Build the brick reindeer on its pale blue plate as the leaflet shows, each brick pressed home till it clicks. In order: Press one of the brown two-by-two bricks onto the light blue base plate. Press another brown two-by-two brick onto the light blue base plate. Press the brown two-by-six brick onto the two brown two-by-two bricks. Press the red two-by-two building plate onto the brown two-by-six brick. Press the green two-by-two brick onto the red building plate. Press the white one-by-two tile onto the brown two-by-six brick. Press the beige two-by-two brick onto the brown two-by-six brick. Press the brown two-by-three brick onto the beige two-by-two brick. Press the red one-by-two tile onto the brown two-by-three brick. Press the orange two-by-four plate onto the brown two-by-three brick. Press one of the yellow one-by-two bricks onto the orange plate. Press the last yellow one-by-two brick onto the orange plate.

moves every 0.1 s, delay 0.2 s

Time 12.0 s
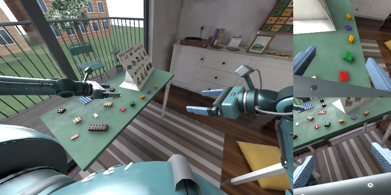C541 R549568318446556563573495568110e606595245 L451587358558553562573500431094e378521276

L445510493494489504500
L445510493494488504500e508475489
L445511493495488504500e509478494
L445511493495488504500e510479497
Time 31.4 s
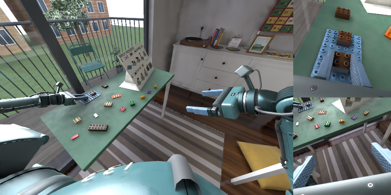C541 R549568318446556563573495568110e606595245 L390616379548550572583500445030e376547278

hold
L501501498
L501501500
L500502501
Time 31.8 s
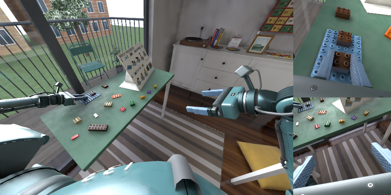C541 R549568318446556563573495568110e606595245 L389616378548550572583500445030e376547278

L500504501
L500506501499500501500
L499509500
L499512500498500501500
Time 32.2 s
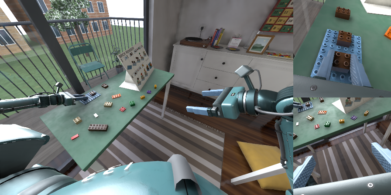C541 R549568319446556563573495568110e606595245 L389616379548549573583500445030e376547279

hold
L499510500
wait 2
L499507500
L500504500499500500500
L500502501500500500500
